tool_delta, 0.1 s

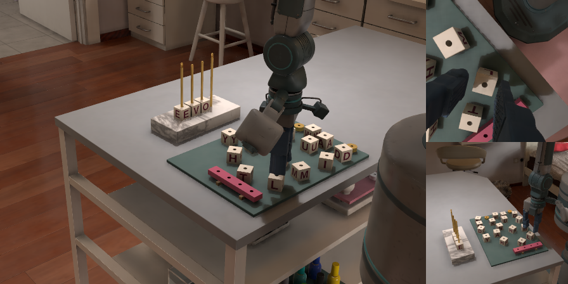R 147 612 1041, -1 100 0, -30 0 -95, 36. Base. Camera 679, 1 47 88, 100 -2 0

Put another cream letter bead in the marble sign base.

R500501518 B500500500
